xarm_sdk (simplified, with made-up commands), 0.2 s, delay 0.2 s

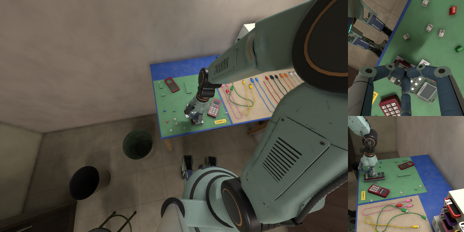R 291 115 39, -21 9 -97, 95 24 -18, 7, tips 0 -12 133, 9 5 132, -10 6 133. Base. Camera 35 213 619, 41 2 -91, 5 -100 0
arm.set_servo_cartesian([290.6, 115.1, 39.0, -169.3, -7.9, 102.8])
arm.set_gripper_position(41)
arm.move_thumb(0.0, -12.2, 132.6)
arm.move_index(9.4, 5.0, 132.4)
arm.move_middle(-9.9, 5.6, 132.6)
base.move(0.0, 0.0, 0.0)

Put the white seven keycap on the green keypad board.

arm.set_servo_cartesian([293.0, 114.1, 33.2, -169.3, -8.0, 102.8])
arm.set_gripper_position(0)
arm.move_thumb(0.0, -7.2, 129.6)
arm.move_index(3.9, 2.1, 128.2)
arm.move_middle(-4.4, 2.2, 128.3)
base.move(-0.1, 0.0, 0.0)
